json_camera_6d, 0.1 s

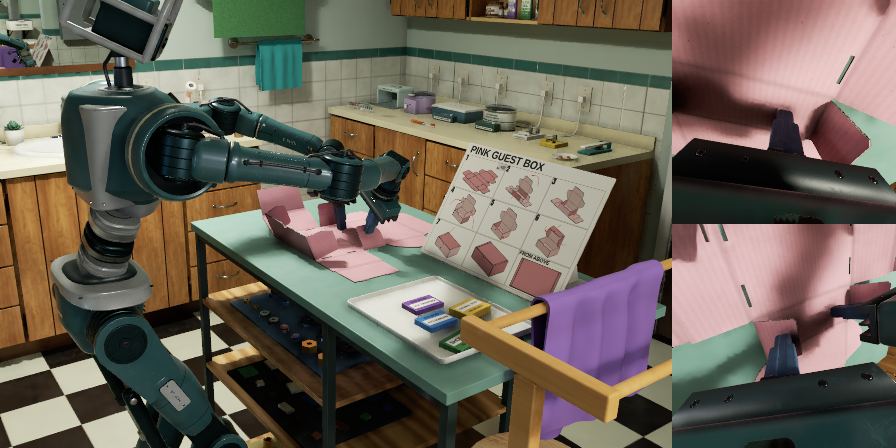R 85 11 1818, -25 70 66, -47 -69 55, 0. L 15 3 1945, 13 91 40, -55 -27 79, 0. Base. Camera 641, 0 -95 -32
{"right": {"position": [0.085, 0.011, 1.818], "rotation": [-0.847, 0.176, -0.502, -0.471, -0.687, 0.553], "gripper": 0.000}, "left": {"position": [0.015, 0.003, 1.945], "rotation": [-0.827, 0.325, -0.460, -0.547, -0.273, 0.791], "gripper": 0.000}, "base": [0.000, 0.000, 0.000]}

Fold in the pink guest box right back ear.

{"right": {"position": [0.077, 0.016, 1.835], "rotation": [-0.847, 0.175, -0.502, -0.470, -0.687, 0.554], "gripper": 0.000}, "left": {"position": [0.016, 0.011, 1.946], "rotation": [-0.827, 0.323, -0.460, -0.547, -0.269, 0.793], "gripper": 0.000}, "base": [0.000, 0.000, 0.000]}
